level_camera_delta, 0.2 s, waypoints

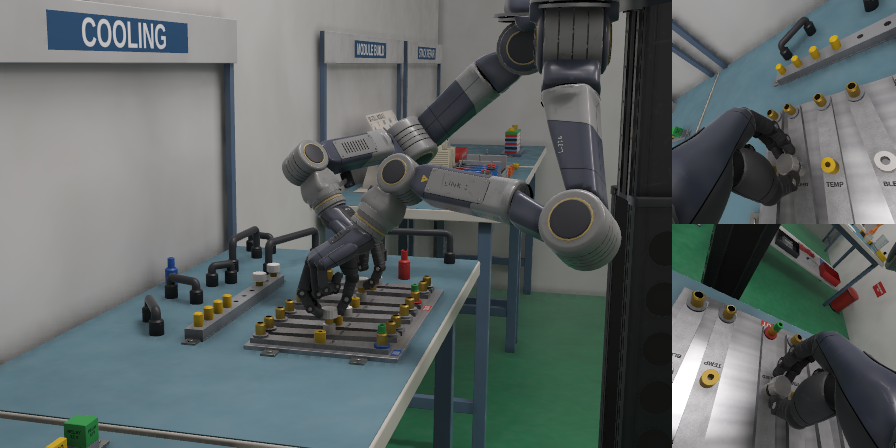R 46 387 1590, 0 100 0, 83 0 -56, 20, tips 15 30 124, 24 64 126, 6 65 125, -10 40 64, -21 39 58. L -10 384 1391, -1 100 0, 99 1 14, 19, tips 16 -30 124, 24 -62 125, 6 -65 125, -10 -40 64, -21 -39 58. Base. Camera 440, 0 18 98, 100 0 0

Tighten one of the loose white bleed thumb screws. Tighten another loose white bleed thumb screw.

R501500500500526500485t502517495i498491497m500492497r500500497l501500497 L500500500500526500484t501484495i499507498m500507497r500500497l501499498 B500500500
